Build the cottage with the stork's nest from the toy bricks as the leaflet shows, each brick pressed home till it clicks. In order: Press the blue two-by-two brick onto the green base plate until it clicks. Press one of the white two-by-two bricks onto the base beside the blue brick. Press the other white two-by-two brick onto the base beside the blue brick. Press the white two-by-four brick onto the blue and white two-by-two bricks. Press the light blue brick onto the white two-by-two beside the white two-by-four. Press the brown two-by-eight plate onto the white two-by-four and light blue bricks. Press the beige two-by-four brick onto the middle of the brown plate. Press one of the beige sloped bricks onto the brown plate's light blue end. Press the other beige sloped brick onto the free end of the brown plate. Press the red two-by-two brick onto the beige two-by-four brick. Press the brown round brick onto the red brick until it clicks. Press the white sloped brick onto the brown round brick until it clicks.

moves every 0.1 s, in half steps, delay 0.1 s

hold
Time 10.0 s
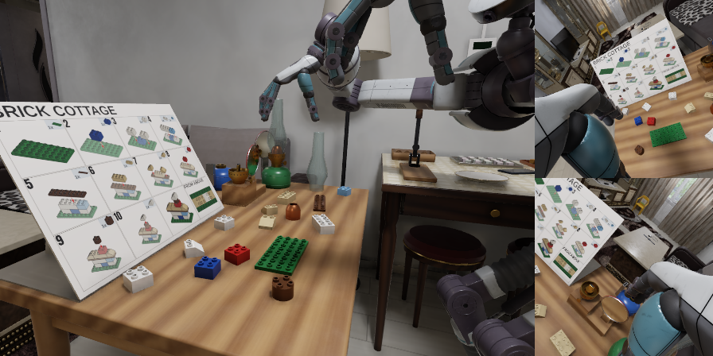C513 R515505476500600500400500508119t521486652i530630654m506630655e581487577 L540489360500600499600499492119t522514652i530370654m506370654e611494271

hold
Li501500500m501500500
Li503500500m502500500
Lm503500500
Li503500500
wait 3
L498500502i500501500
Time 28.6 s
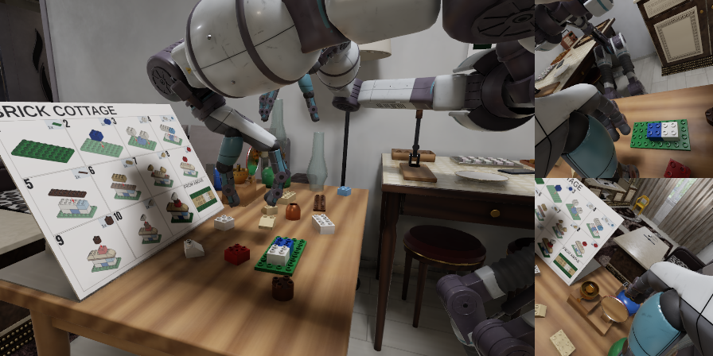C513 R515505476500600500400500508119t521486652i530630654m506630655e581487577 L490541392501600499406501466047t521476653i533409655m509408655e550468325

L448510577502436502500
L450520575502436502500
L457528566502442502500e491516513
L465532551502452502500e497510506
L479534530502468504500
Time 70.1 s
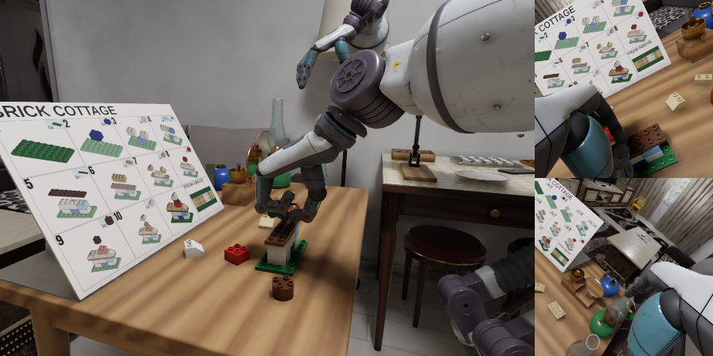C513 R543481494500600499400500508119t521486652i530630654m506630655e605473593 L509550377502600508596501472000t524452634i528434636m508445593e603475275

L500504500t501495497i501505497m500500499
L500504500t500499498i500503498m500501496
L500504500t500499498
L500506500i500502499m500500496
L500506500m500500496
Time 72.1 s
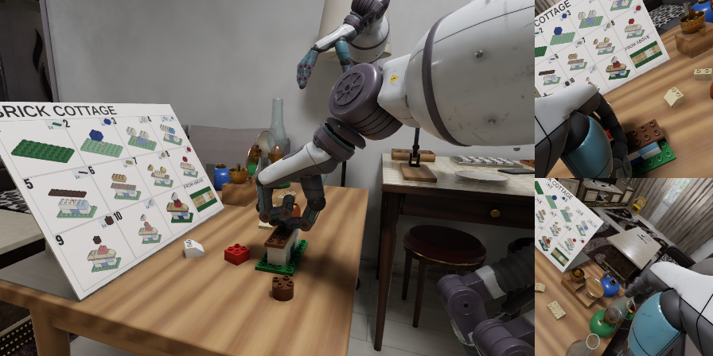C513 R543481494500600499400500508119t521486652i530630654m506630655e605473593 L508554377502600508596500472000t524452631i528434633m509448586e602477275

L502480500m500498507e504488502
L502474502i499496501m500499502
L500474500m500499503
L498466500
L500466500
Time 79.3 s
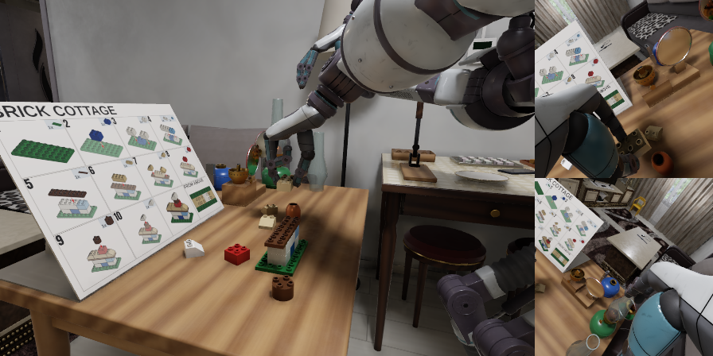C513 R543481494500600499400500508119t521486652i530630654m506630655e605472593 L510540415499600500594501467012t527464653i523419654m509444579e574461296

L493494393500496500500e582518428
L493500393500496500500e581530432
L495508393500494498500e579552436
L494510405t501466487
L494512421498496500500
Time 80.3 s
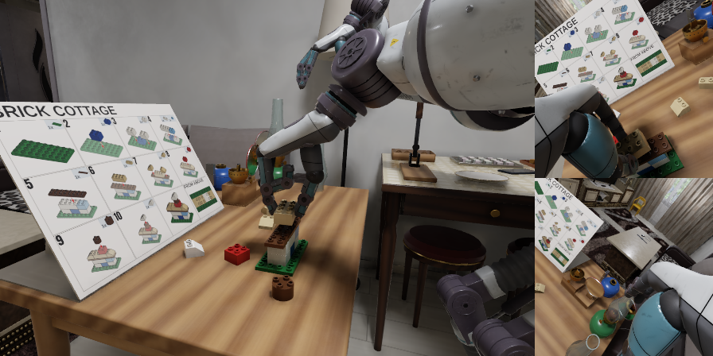C513 R543481494500600499400500508119t521486652i530630654m506630655e605472593 L508543378499600500596501473012t524464653i523419654m509444579e600474276

hold
L500500500
L498508500498508500500
L496516498494516499500
L498518498
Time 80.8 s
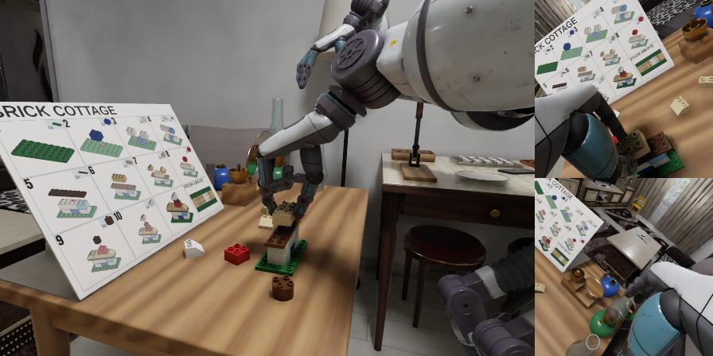C513 R543481494500600499400500508119t521486652i530630654m506630655e605472593 L508544378499600499595501469012t523464653i524419654m509444579e599474276

L500514500
L500512500
L500512500t502467487
L500514500
L500520500
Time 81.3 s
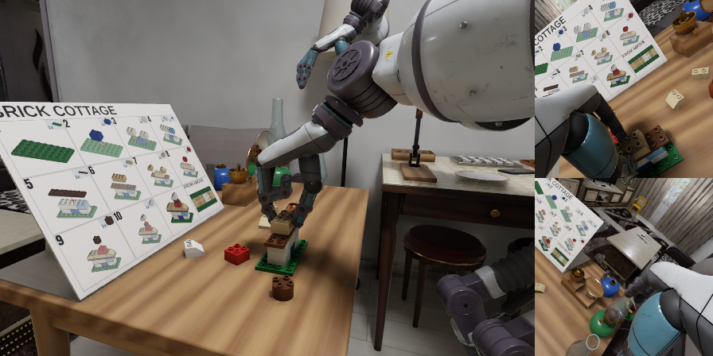C513 R543481494500600499400500508119t521486652i530630654m506630655e605472593 L508547378499600497594500466012t523464653i524419654m509444579e599475276

L500524500
L500528498
L500530498
L500528498498502498500
hold
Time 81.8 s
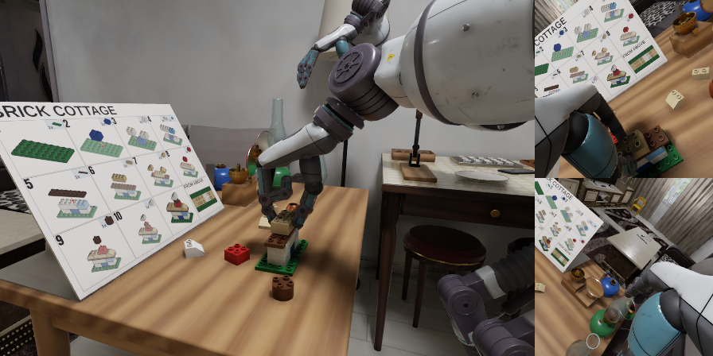C513 R543481494500600499400500508119t521486652i530630654m506630655e605472593 L508548378498600497594501466012t523465652i523420654m509444579e599476276

hold
L500512498e500494502
L500496498
L498492500500496498500
L498488500500494500500
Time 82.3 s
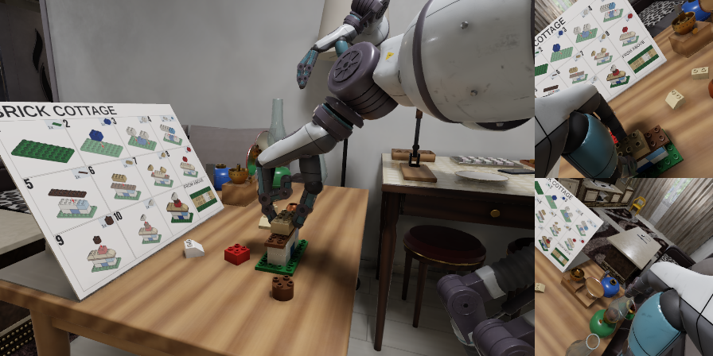C513 R543481494500600499400500508119t521486652i530630654m506630655e605472593 L507547378499600497594500466012t523465652i524420654m509444579e599475276

L500490500
hold
hold
hold
L502502500500498500500
L504506500500496500500
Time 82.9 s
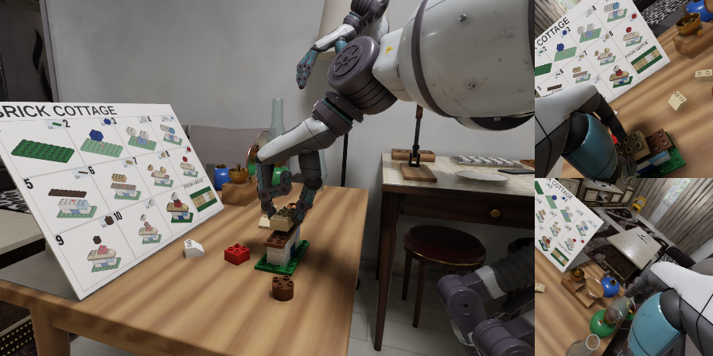C513 R543481494500600499400500508119t521486652i530630654m506630655e605472593 L507546377499600497595500468012t522465652i524420654m509444579e599474277

L504510500
L500514502
L500516502t504465487i505533487
L500518500
L502524500
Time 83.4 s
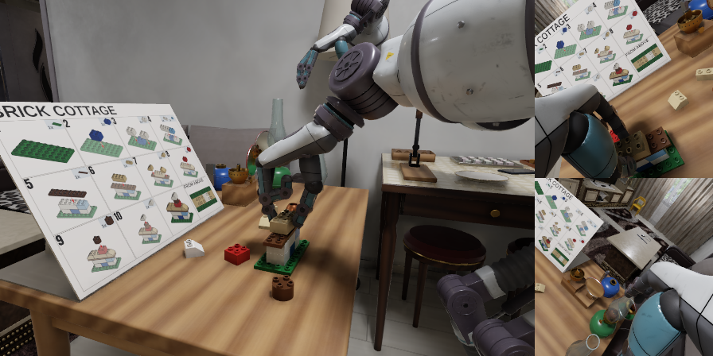C513 R543481494500600499400500508119t521486652i530630654m506630655e605472593 L508548378498600497595501470009t518463652i538422654m509444579e598475277

L500528498t510467488i492532486
Lt517470489i489530486
Lt514472490i491528488
Li503531487
hold
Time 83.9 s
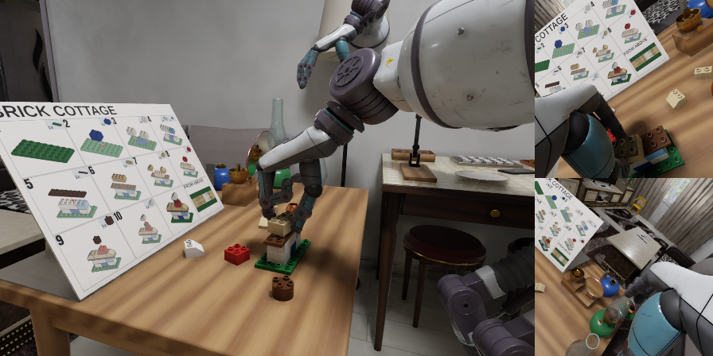C513 R543481495500600499400500508119t521486652i530630654m506630655e605472593 L508549378498600497595501469011t511464651i523421654m509444579e598476277

L500516498t510474493i504524492
L500508498t503491499i501508498
L500500500t500501500i499500500
L500500500500500500500i499500500
L500500500t501500500i500499500
Lt501500500
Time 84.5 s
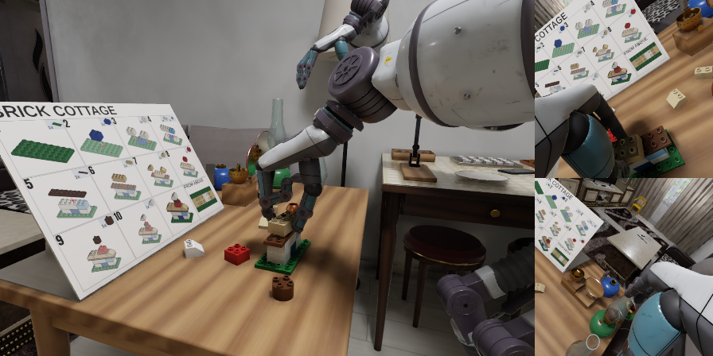C513 R543481494500600499400500508119t521486652i530630654m506630655e605472593 L508549378498600497595501470015t510467652i523420654m509444579e598476277

L500498500t501502500i500498500
L500496500t504507500i499493499m500501504
L500494500t508511501i498487500m500500507
L500488500t508511501i498486500m500500507
L500478500t506510501i499488501m500500508e502486502
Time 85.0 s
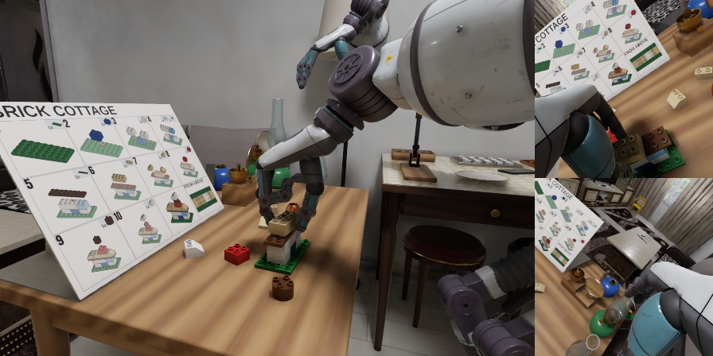C513 R543481494500600499400500508119t521486652i530630654m506630655e605472593 L508548378498600497595501470027t516475652i522409654m509445584e598475277

L500468500500510500500i500494500m500500506
L500464500502520498500t502503500i500498500m500501506
L500458496504530498500t501501500
L503460494504534496500
L503470494504528496500
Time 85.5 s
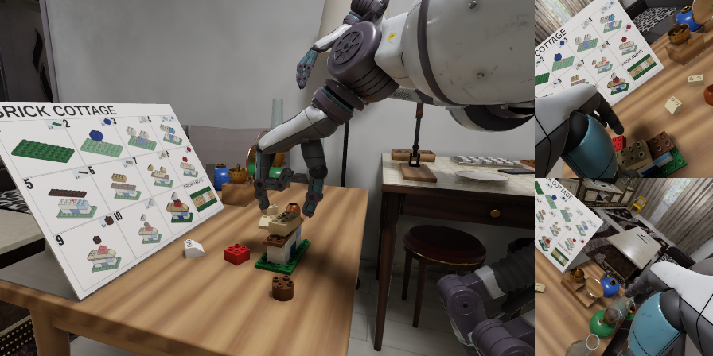C513 R543481494500600499400500508119t521486652i530630654m506630655e605472593 L508539378498600499589501455038t521482653i521401654m509446593e602473275

L500484498502520498500
L498496500
hold
hold
hold
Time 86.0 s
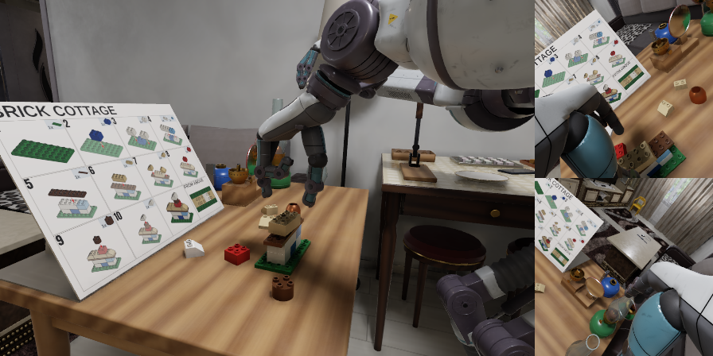C513 R543481494500600499400500508119t521486652i530630654m506630655e605472593 L508536377500600500583500445039t521483653i521401654m509446593e603473275

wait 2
Lt500503501i501496501m500500505
Lt500512502i504488502m499498525
Lt500522501i508477501m498472550
Lt501526498i508474498m500433554
Lt500519497i508482497m501435535
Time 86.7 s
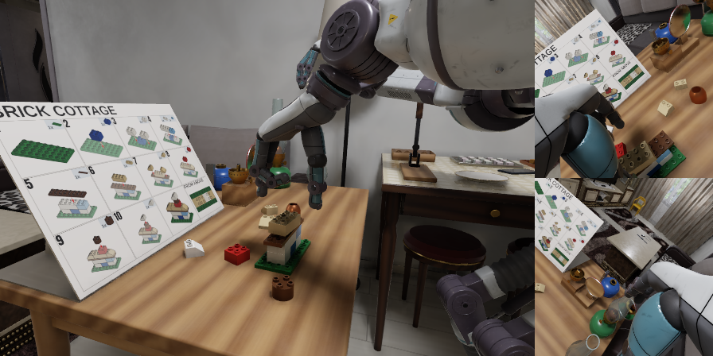C513 R543481494500600499400500508119t521486652i530630654m506630655e605472593 L508536377500600500583500445083t521503654i528379656m506421643e603473275

Li505491498m503451511
Lt500504499m501478500
hold
Lt500495501i501504501m500501500
Lt500491501i500507501m500505500
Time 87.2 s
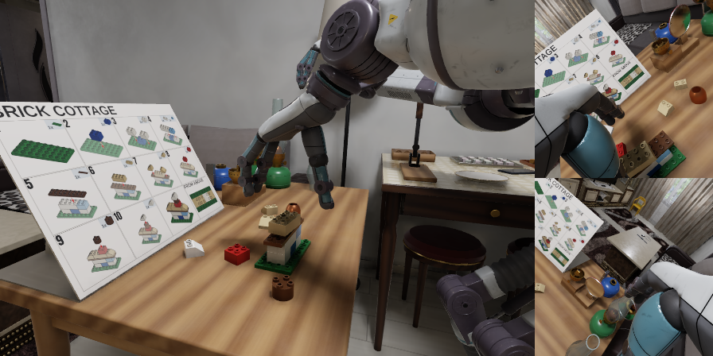C513 R543481494500600499400500508119t521486652i530630654m506630655e605472593 L508536377500600500583500445119t521513652i533371654m509371654e603473275

L500502500t500491501i500507501
L500502500500498500500t500494500i500505500m500505500
L500502498t500495500i500505500m500505500
L500502500t500495500i500504500m500505500
L500502500500498500500t500494500i500504500m500505500
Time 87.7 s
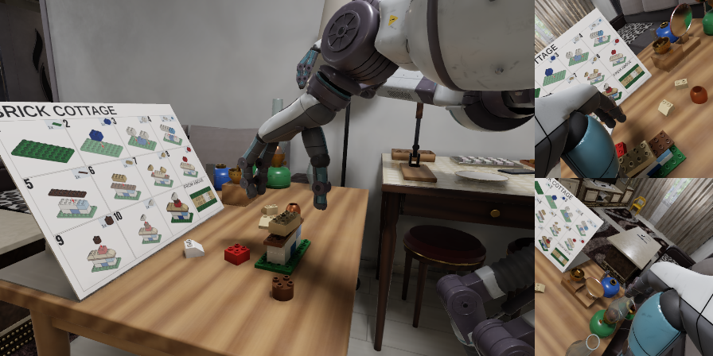C513 R543481494500600499400500508119t521486652i530630654m506630655e605472593 L508537377500600500584500446100t522501653i533381655m509379654e603474275

L500502500t500494500i500504500m500505500
L500502500t500494500i500504500m500505500
L500502500500498500500t500494500i500504500m500505500
L500502500t500495500i500504500m500505500
L500502498500498500500t500495500i500504500m500505500
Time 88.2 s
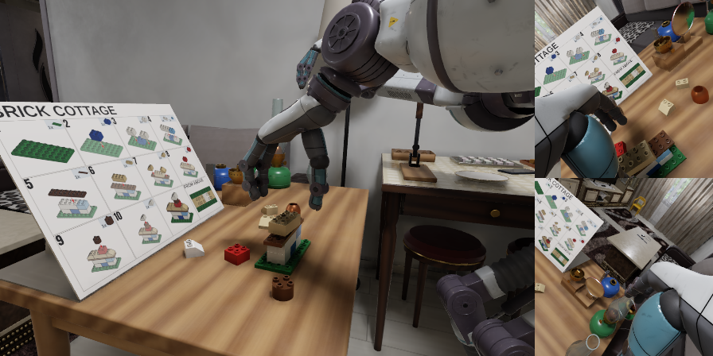C513 R543481494500600499400500508119t521486652i530630654m506630655e605472593 L508537377500600500585500447085t522492653i533387655m509387654e603474275

Lt500495500i500504500m500505500
L498502500500498500500t500496500i500504500m500505500
L498502500t500496500i500504500m501505500
L500504500500498498500t500496500i500504500m501505500
Lt500496500i500504500m500505500
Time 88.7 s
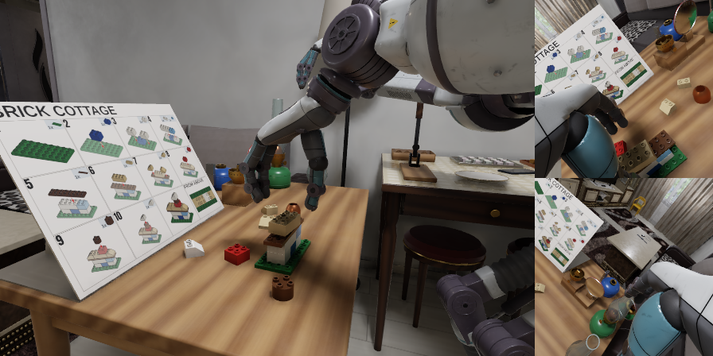C513 R543481494500600499400500508119t521486652i530630654m506630655e605472593 L508538377500600500586500448072t522486653i533393655m509395654e603474275

L500502500500498500500t500496500i500505500m500505500
Lt500497500i500505500m500505500
L500502500500498500500t500497500i500505500m500505500
Lt500497500i500505500m500505500
L500502500500498500500t500497500i500505500m500505500
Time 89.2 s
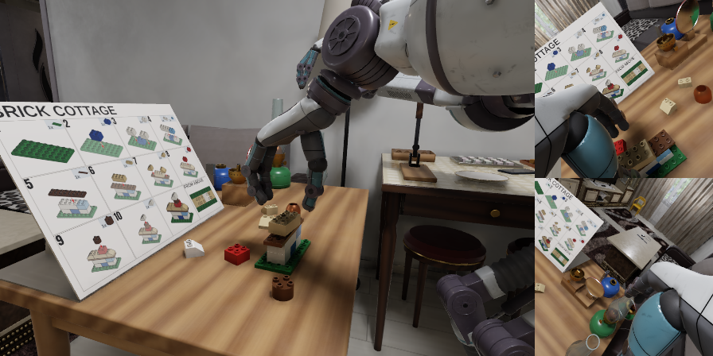C513 R543481494500600499400500508119t521486652i530630654m506630655e605472593 L508538377500600500586500450060t522481653i533401655m509402654e603474275

L500502500t500497500i500505500m500505500
L500508500500498500500t500497500i500505500m500505500
L500516500t500497500i501505500m500505500e498496502
L498528500t500496500i501505500m500505500
L498536500i500505500m500505500
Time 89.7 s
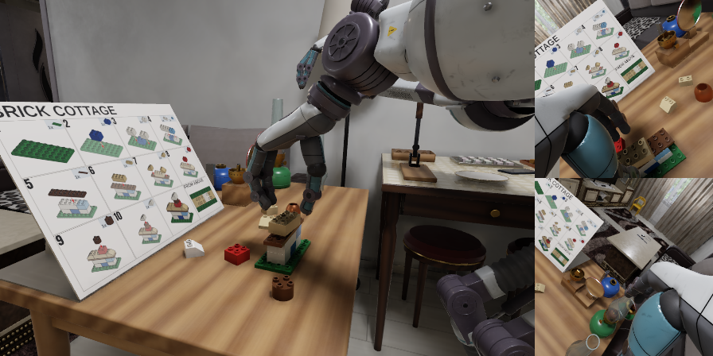C513 R543481494500600499400500508119t521486652i530630654m506630655e605472593 L508541377500600500587500451048t522477653i534408655m509410654e602474275

L500538498t500496500i500506500m500505500
L500524500t500496500i500506500m500505500
L500512500t500496500i500506500m500505500
Lt500496500i500506500m500505500
Lt500496500i500506500m500505500
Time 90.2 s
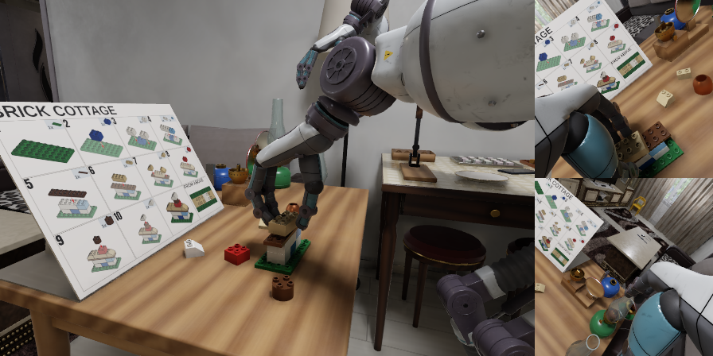C513 R543481494500600499400500508119t521486652i530630654m506630655e605472593 L508547377500600500587500451032t522471653i534418655m509418654e602476275

Lt500496500i500506500m500505500
Lt500496500i500506500m500505500
Lt500498499i500502499m500501499
Lt501483496i499507497m499506497
Lt503470491i498513495m499512494
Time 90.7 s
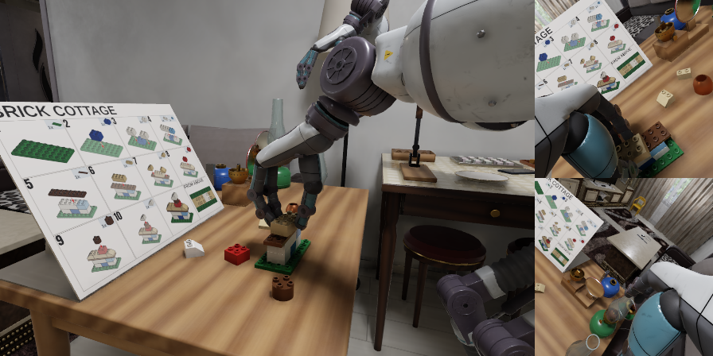C513 R543481494500600499400500508119t521486652i530630654m506630655e605472593 L508547377500600500587500451028t522470653i534422654m509421654e602476275

Lt504464488i497517494m499516493
hold
Lt504465488i497518494m499517493
L500496500500496500500
L500490502500492500500
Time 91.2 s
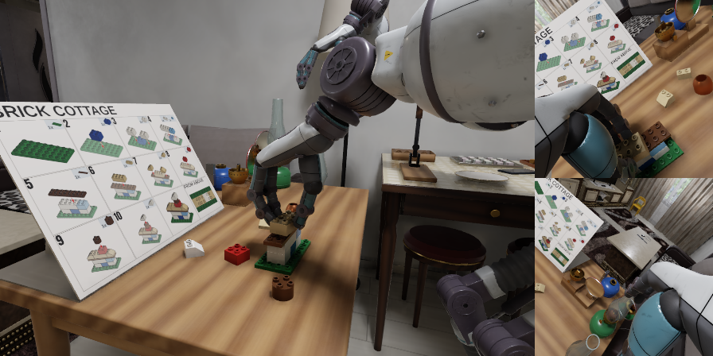C513 R543481494500600499400500508119t521486652i530630654m506630655e605472593 L508547377500600500587500451025t522467653i534422654m509422654e602475275

L499484508500486500500
L497482514500482500500
L497486514500484502500
hold
L500500500500498500500
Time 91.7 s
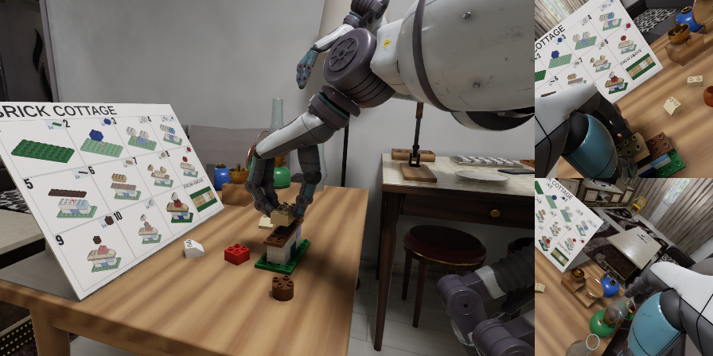C513 R543481495500600499400500508119t521486652i530630654m506630655e605472593 L507543379499600500592501462025t522468653i534422654m509422654e599474276

hold
hold
L502506500
L502512502500502500500
L502516500
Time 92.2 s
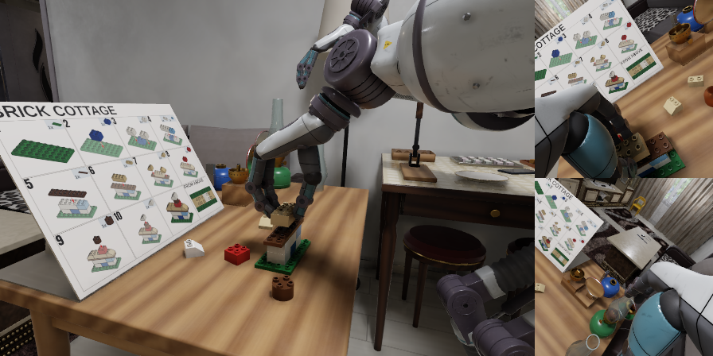C513 R543481494500600499400500508119t521486652i530630654m506630655e605472593 L507545379500600500592500461025t522468653i534422654m509422654e599475276

L500514500
L500512500
L500512500e500496500
L500514500
L500520500
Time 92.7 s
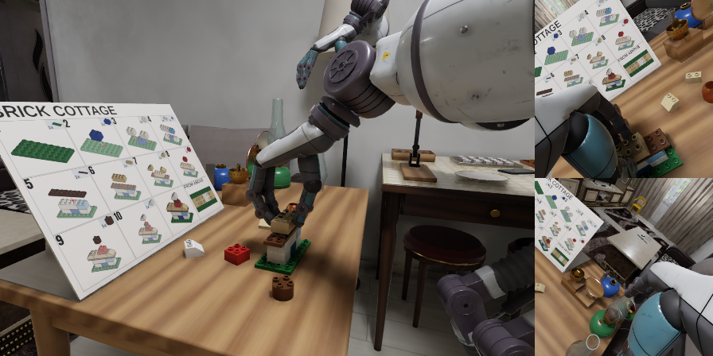C513 R543481494500600499400500508119t521486652i530630654m506630655e605472593 L507547379500600500592501461025t522468653i534422654m509422654e599475276

L500526500
L500530500
L500532500
hold
hold
L500512498
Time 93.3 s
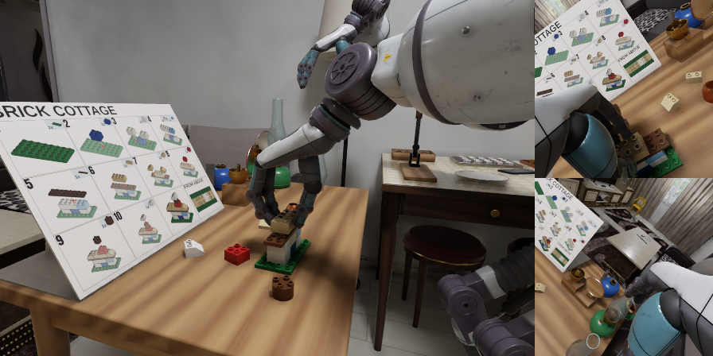C513 R543481494500600499400500508119t521486652i530630654m506630655e605472593 L507548379499600500592501461025t521468653i534422654m509422653e599475276

L500496498
L500490500
L500486502
hold
hold
